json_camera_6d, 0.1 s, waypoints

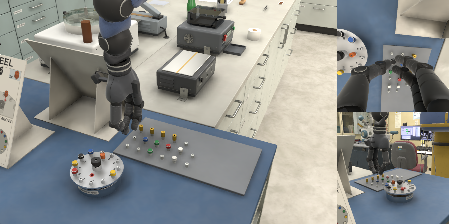R -114 36 975, 4 79 61, 40 -57 71, 5, tips 0 -15 176, 15 15 178, -15 9 177. Base. Camera 659, 0 -84 -55
{"arm": {"position": [-0.114, 0.036, 0.975], "rotation": [-0.913, -0.220, 0.342, 0.405, -0.575, 0.711], "gripper": 0.005, "thumb": [0.000, -0.015, 0.176], "index": [0.015, 0.015, 0.178], "middle": [-0.015, 0.009, 0.177]}, "base": [0.000, 0.000, 0.000]}

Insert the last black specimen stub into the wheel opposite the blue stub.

{"arm": {"position": [-0.142, 0.062, 0.905], "rotation": [-0.762, -0.349, 0.546, 0.644, -0.496, 0.583], "gripper": 0.000, "thumb": [0.000, -0.013, 0.175], "index": [0.015, 0.011, 0.177], "middle": [-0.015, 0.010, 0.177]}, "base": [0.000, 0.000, -0.001]}
